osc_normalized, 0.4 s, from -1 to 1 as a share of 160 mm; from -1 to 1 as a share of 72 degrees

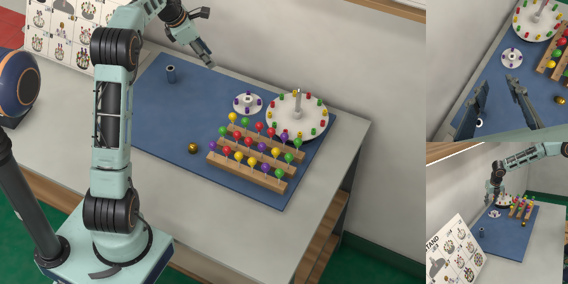R 643 110 186, 29 -30 -91, -71 -71 1, 44. Base. Camera -441 -613 1421, 51 35 -78, 50 -87 -6

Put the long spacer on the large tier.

[-0.015, 0.567, -0.077, -0.009, -0.012, 0.004, 0.36, 0.000, 0.000, 0.000]
